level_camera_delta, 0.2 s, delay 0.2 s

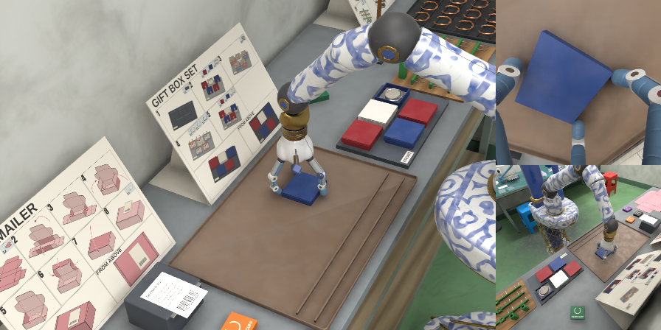R 50 1148 1332, 0 100 1, -87 0 50, 101, tips 0 -75 146, 43 26 146, -44 25 146. Base. Camera 1172, -4 63 77, 100 6 0

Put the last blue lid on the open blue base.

R500503500500500500494t500504501i496497500m504498500 B500500500
